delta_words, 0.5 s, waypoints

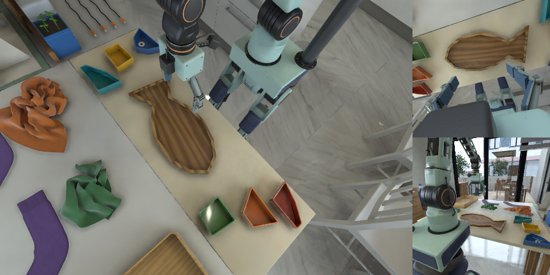R -21 508 353, 0 100 0, -65 0 76, 128. Base. Camera 1576, 10 92 38, 99 -10 0

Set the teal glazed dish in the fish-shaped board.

R left 99 down 54 away 51 cw 2 close 82
